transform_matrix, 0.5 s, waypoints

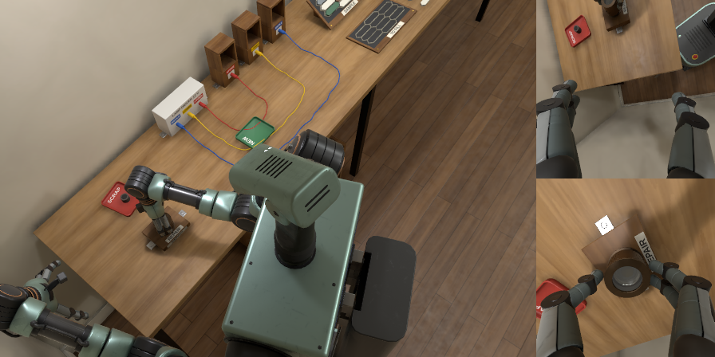R 544 -218 59, -1 1 -100, -66 75 1, 62, tips 0 -40 145, 12 39 146, -12 39 146. L 615 99 252, 3 -43 -90, -77 57 -30, 126, tips 0 75 145, 12 -74 147, -12 -74 147. Base. Camera -25 295 1368, 19 -49 -85, -96 -28 -5
right matrix: -0.755 -0.656 -0.011 0.544 -0.656 0.755 0.010 -0.218 0.001 0.015 -1.000 0.059; gripper: 0.062; thumb: 0.000 -0.040 0.145; index: 0.012 0.039 0.146; middle: -0.012 0.039 0.146
left matrix: -0.643 -0.765 0.029 0.615 -0.698 0.570 -0.433 0.099 0.314 -0.299 -0.901 0.252; gripper: 0.126; thumb: 0.000 0.075 0.145; index: 0.012 -0.074 0.147; middle: -0.012 -0.074 0.147
base: 0.000 0.000 0.000

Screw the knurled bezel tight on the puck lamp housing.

right matrix: -0.174 -0.985 -0.010 0.545 -0.985 0.174 0.000 -0.216 0.002 0.009 -1.000 0.058; gripper: 0.063; index: 0.012 0.040 0.146
left matrix: -0.644 -0.765 0.030 0.615 -0.698 0.570 -0.433 0.099 0.314 -0.300 -0.901 0.252
